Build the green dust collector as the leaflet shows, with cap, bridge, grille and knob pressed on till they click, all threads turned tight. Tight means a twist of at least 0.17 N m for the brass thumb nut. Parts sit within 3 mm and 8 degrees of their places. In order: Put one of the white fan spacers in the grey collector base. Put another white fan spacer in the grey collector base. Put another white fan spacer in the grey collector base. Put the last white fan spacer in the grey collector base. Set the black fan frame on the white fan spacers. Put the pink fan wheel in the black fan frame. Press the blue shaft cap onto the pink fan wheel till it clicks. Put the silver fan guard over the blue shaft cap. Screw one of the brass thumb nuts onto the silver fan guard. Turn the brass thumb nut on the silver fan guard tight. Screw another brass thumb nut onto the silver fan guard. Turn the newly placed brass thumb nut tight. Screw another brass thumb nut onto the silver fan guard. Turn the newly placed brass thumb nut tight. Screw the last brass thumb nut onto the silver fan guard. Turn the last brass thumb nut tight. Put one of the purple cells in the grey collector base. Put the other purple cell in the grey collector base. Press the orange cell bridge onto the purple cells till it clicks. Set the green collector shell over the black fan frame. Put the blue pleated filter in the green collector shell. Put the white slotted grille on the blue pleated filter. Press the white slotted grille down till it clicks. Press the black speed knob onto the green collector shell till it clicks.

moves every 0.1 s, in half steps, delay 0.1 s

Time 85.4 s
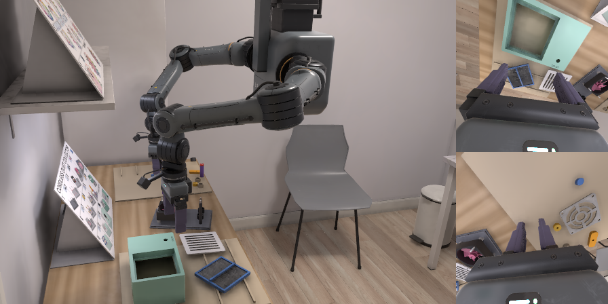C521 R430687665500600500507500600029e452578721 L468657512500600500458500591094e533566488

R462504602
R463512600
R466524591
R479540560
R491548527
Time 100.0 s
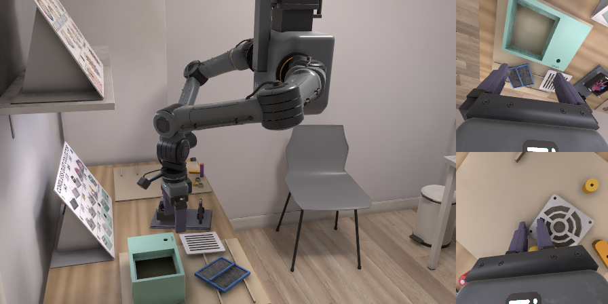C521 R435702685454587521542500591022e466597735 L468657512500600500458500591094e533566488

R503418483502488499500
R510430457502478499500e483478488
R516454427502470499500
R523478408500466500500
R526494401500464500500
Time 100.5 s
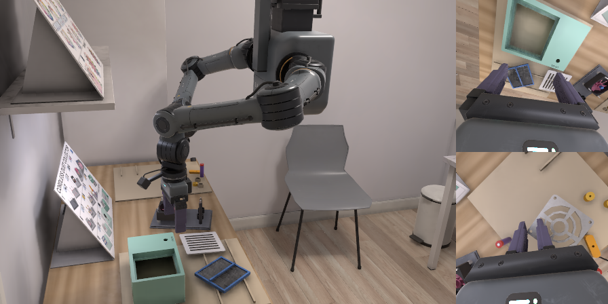C521 R438686673452587512524500597022e464592734 L468657512500600500458500591094e533566488

R526500401500464500500
R526500401500464500500
R526500401500464500500e474510437
R526500401500466500500
R526500401500466500500
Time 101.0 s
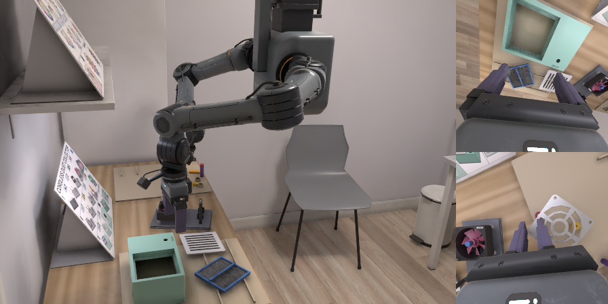C521 R446686643450587494487499599022e455597715 L468657512500600500458500591094e533566488

R526500401500464500500
R527500403500464500500
R529500402499464498500
R529500402497464499500e488492437
R527500403498464501500
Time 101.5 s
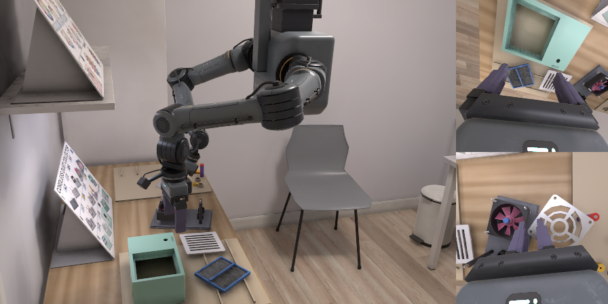C521 R452686619455587479457499590022e452599701 L468657512500600500458500591094e533566488

R527498403500466500500
R529500407500466500500
R523500426500472500500
R515502450500482500500
R508504471499490498500
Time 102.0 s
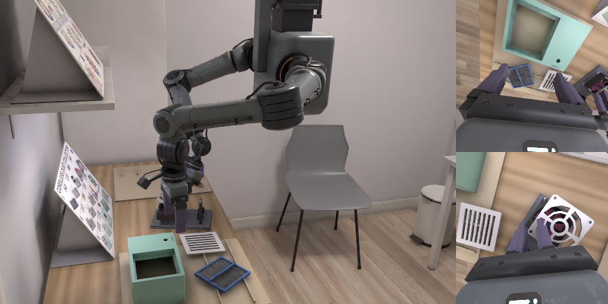C521 R459686594463587466432499573022e451598681 L468657512500600500458500591094e533566488

R504506487
R503504496500498500500
R500504500
hold
hold
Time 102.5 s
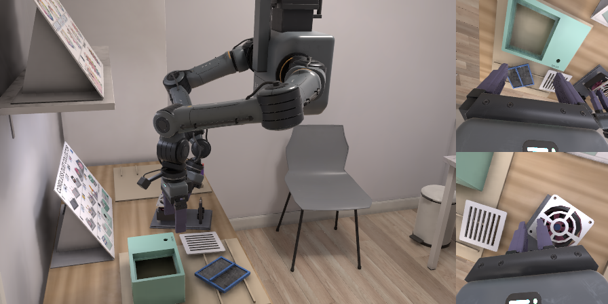C521 R460687592464587466430500571022e451598680 L468657512500600500459500591094e533566488

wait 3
R501504502
R502508504498500501500
R499510503
R498508501
R500508500
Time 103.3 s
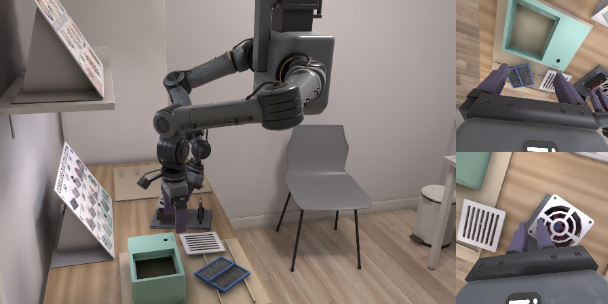C521 R460689593464586465430500571022e451598681 L468657512500600500458500591094e533566488

R503508501
hold
hold
hold
R500510500
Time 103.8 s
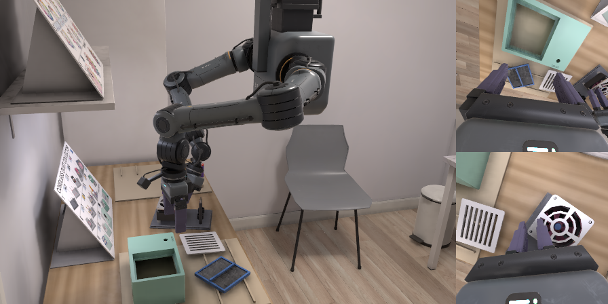C521 R460690593464586465430500571022e451599681 L468657512500600500458500591094e533566488

R500520500
R500518500
R500510500
hold
hold
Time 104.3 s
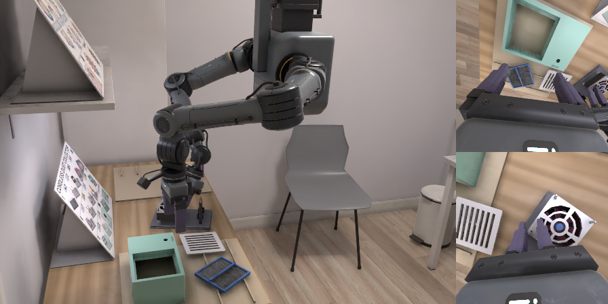C521 R460694593464586465430500571022e452600681 L468657512500600500459500591094e533566488

R500500500500500500510
R500500500500500500503
hold
hold
hold
hold
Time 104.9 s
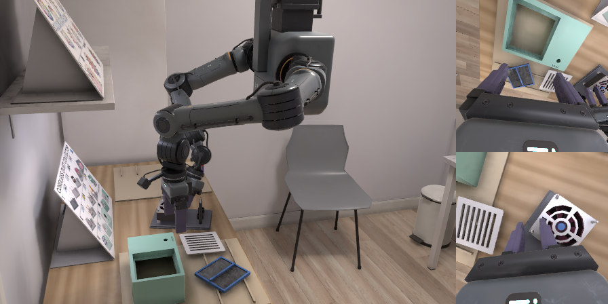C521 R461694592464586464430500571031e452600680 L468657512500600500458500591094e533566488

hold
hold
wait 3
R503498501
R504494503
R505490504
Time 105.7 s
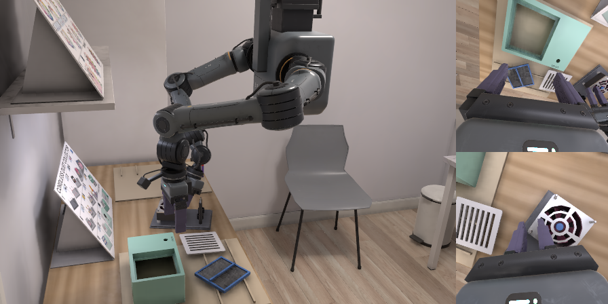C521 R460694593464586465430500571026e452600681 L468657512500600500459500591094e533566488

R505488504
R504492503
hold
hold
R501480502
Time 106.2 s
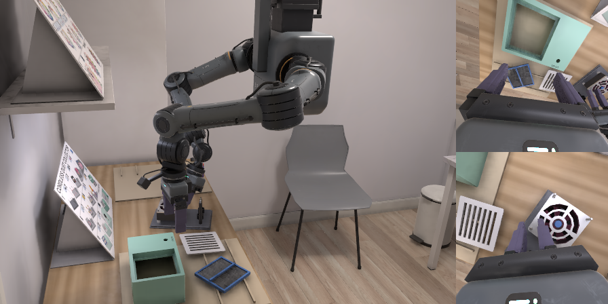C521 R461691594464586465430500571025e452600682 L468657512500600500458500591094e533566488

R500460509502500499512
R492456538504496495500e487468531
R487464572509494491500
R482486597514492488500
R483508603516490487500
